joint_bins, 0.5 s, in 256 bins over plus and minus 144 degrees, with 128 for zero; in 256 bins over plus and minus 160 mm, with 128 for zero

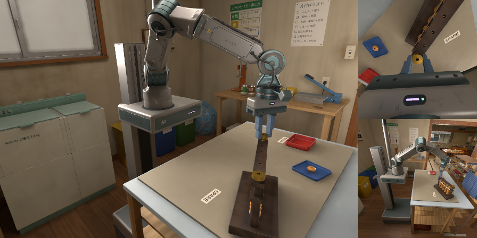R joints 36 52 53 89 -46 62 -121, 631 -32 203, 1 -1 -100, -51 -86 0, 27. Torso joints 599. Base. Camera 901 -669 489, -68 66 -33, 70 71 -4

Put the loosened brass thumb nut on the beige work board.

127 122 125 135 133 124 148 25 128 128 128 128
